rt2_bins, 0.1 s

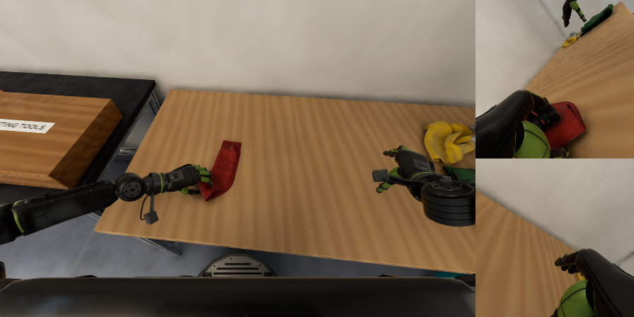R 373 -436 936, 31 -16 -94, 85 -40 35, 96, tips 15 -12 123, 21 105 124, 4 106 125, -12 107 122, -28 105 102. L 374 120 825, 17 -36 -92, -41 82 -40, 38, tips 15 -21 124, 21 -74 125, 4 -74 125, -13 -72 122, -27 -74 110. Base. Head 0 54. Camera 93 -1 1390, 58 0 -81, 0 -100 0

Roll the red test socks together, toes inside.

0 128 128 128 128 128 128 1 128 128 128 128 128 128 128 128 128 128 128 128 128 128 128 129 127 128 128 128 128 220 129 121 126 127 132 127 128 131 128 128 128 128 128 128 128 128 128 128 128 128
